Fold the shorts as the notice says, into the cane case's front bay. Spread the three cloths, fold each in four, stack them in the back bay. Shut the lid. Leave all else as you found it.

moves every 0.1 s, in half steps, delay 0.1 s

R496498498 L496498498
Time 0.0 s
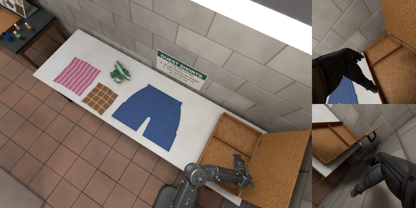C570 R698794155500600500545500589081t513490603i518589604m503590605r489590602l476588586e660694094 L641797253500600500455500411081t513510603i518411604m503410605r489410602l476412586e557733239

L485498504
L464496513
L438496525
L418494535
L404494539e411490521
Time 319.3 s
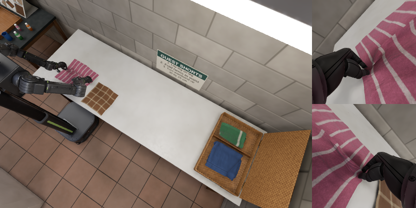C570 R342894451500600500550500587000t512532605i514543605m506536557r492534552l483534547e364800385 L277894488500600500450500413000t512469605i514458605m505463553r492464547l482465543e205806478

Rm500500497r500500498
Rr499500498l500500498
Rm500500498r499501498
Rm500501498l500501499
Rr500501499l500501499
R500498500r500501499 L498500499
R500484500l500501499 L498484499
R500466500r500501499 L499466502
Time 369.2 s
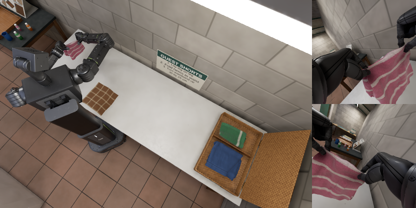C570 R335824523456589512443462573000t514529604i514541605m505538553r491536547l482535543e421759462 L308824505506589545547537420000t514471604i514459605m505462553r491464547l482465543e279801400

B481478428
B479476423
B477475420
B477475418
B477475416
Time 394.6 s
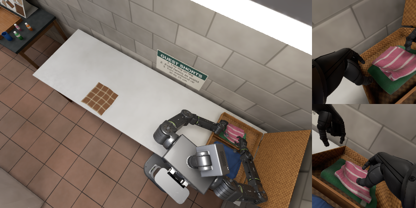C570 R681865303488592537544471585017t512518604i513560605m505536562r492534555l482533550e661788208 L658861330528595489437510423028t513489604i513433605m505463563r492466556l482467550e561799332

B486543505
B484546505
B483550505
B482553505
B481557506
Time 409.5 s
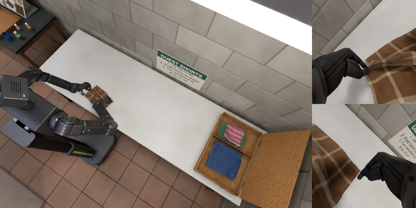C570 R399880393498600503556498583000t510551596i518523596m505539553r491536547l482535543e426807315 L352880425504600499444501417000t513468605i514457605m505462553r492464547l482465542e272798418

R518442536 L518444531
R522446538504498496500 L519448534505498498500
R525452539504498496500t503502500i500500501m500500498r500501498l500501499 L521452539504498496500
R524458541506498496500t502494504i499508506m500501498 L522458538504498496500
R523462543t501487506i498514508l500501498 L522460540504498496500
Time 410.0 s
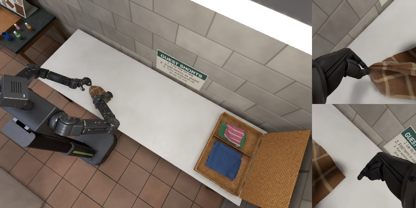C570 R404868401500600507555494584000t511551596i518522595m505540553r491536546l482535542e430803318 L356868432506600503445506416000t513468605i514457605m505462553r492464547l482465542e272793421

R523464543506500496500t502484506i499513506m500498499r500500501l500500501e511482523 L522464540506500496500e519482516
R526466546506500496500t502486505m500497501r500499502l501499502 L523466543506498496500
R528470547506498496500m500497503r500499503l501498503 L526470546506498496500
R530472551506498496500t503493502m500499504r500499503l501499503 L527472549506498496500
R531474554506498496500r500499503 L528476552506500496500
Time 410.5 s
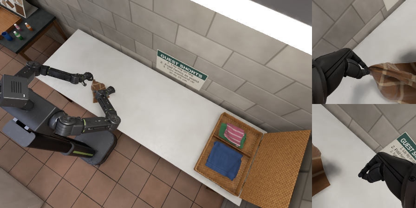C570 R410860411503599511554489584000t508540601i516531601m505537553r491536547l482535543e432799323 L362860441508599507447511416000t513468605i514457605m505462553r492464547l482465542e275790424

R531476554504498496500i500508504m500500502l500500502 L530478553507500495500
R526482546504500496500t503495502i501508503 L524484546
R521488535504500497500 L519488534
R511494519504500497500 L508492520
Ri501506503
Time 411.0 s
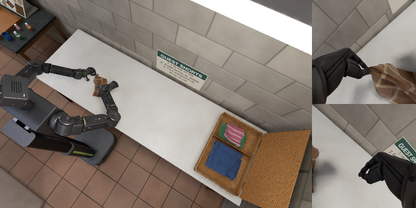C570 R417856422505599514553485584000t508538601i517533601m505537557r491535550l482534546e432797328 L369856452511599511447515416000t513468605i514457605m505462553r492464547l482465542e280788426

L497500501501498498500
Rt502494503i500509504m500500506r500499505l501499504
hold
hold
Rt501499501m500500501
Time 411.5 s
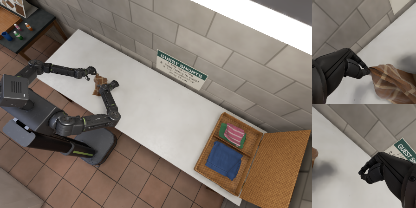C570 R418856423505599515552484584000t508534603i517541605m505537561r492534554l482533549e432797329 L369856453511599511448516416000t513468604i514457605m505462553r492464547l482465542e281788426

Rt501501500
Rt501502500i499500500
hold
Rt502502501i499499500
Rt501502501
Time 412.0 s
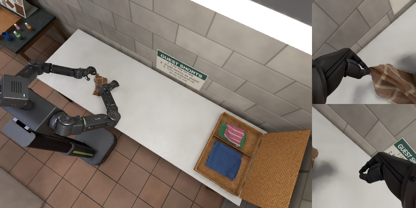C570 R418856423505599515552484584000t510534604i516543606m505537562r492534555l482533550e432797329 L369856453511599511448516416000t513468604i514457605m505462553r492464547l482465542e281788426

Rt501502500
R496500500500498500500t502505497i501492497 L497500501
R493504501499494502500t501498499i500499499 L499510506503498499500e511500501
R488508501501486503500t501484501i498515502 L499520515506496496500
R484512501501478503500t501476501i499526501e511490496 L499534524509494496500
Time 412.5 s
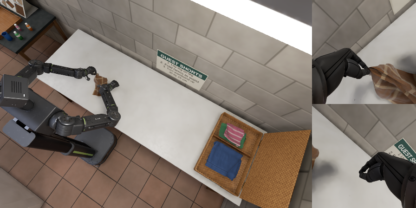C570 R418856423505599515552485584000t511534604i517542605m505537562r492534555l482533550e432797329 L369856453511599512448516416000t513468604i514457605m505462553r492464547l482465542e281788426

R479516501500470504500t501478500i498524500 L499542529512492495500
R475518501500468504500i498514498 L499548533513492493500
R473520500500466504500i498506499 L499548533513490491500
R471520499502466505500 L499548533513490491500
R471520499501466507500 L500548531514490494500
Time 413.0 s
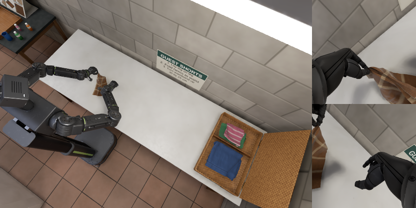C570 R413860423499599516534486593031t512509604i513569605m505537562r492534555l482533550e433795329 L370865460515597520454525415000t513468604i514457605m505462553r492464547l482465542e285794423

R469520500499466506500 L500548531514490494500
R467522499500464504500 L501548530514492494500
R464522500500464504500 L499548529514494494500
R462524499500464504500 L499546529514494494500
R460522500499464506500 L498546526514494494500
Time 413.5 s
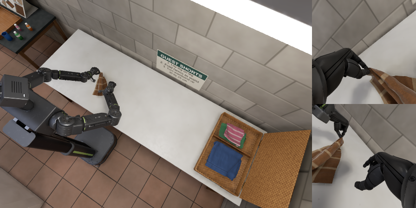C570 R407864423491599514509486599032t512509604i513570606m505537562r492534555l482533550e434793331 L371875468518594531461535415000t513468604i514457605m505462553r492464547l482465542e292801416

R460522500500464504500 L499544524514494494500
R466518501500470504500 L499538520512494495500
R473514500501478503500 L497528514509494496500
R485508499499488502500
L497506501
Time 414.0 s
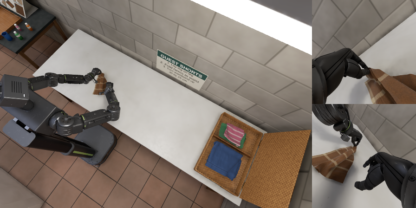C570 R399869423485598512485486598032t512509604i513570606m505537562r492534555l482533550e433788338 L371884473520590540466544417000t513468604i514457605m505462553r492464547l482465542e304806409

R495500497500498500500
L498500499
hold
Lt504468482i507532479
Lt503479489i504521488m500500502r500500501l500500501
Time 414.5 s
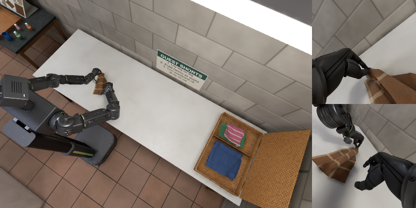C570 R399869423484598511483486597032t512509604i513570606m505537562r492534555l482533550e433788339 L371885473520589541467545417000t513468604i514457605m505462553r492464547l482465542e306806408

Lt500501498i500497498m500500505r500501503l501502505
Lt500517500i499480500m500502507r500502507l500501505
Lt499520501i498477500m500502505r500501505l501502505
Lt500518501i499480501m500501503l500501503
Lt500507500i499493500m500499503r500500502l500501502
Li500499500
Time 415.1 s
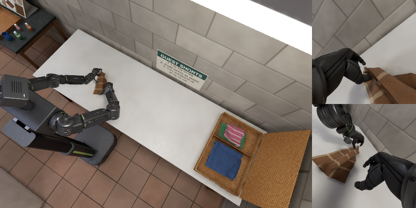C570 R398869423484598511483486597032t512509604i513570606m505537562r492534555l482533550e433788339 L371885473520589541467545417023t512485605i513435605m505464560r492466553l482467549e306806408

Lr500500502
hold
L498496499t500502500i500498500r500500501
L496480498t500504500i500496500
L494458495e451484531
L487438485496500500500
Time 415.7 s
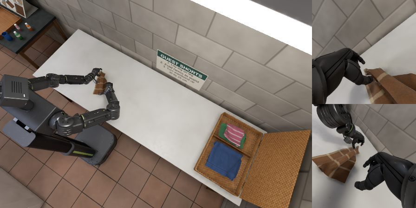C570 R399869423484598511483486597032t512509604i513570606m505537562r491534555l482533550e433788339 L371884473520589541467545417028t513489604i513432605m505463562r492466555l482467550e305806408

L480430472488500501500
L470428454480498499500
L462434437476498499500
L457448425475498501500e418472522
L456464418475498501500e431476513
